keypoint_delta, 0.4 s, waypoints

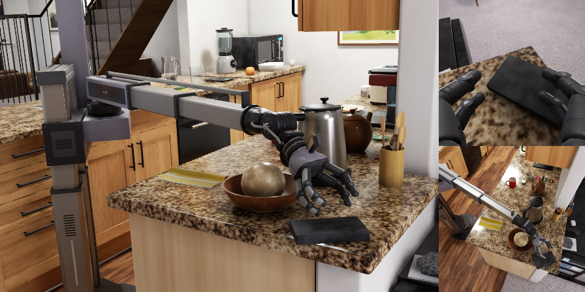R 244 422 1091, 43 59 -68, -84 0 -54, 80, tips 18 -49 147, 18 48 147, -18 46 147, -18 -48 147. Camera 1405, -1 25 97, 100 4 0

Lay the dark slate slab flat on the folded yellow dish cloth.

R485497484531479508488510495t500487500i500514500m500515500r500487500
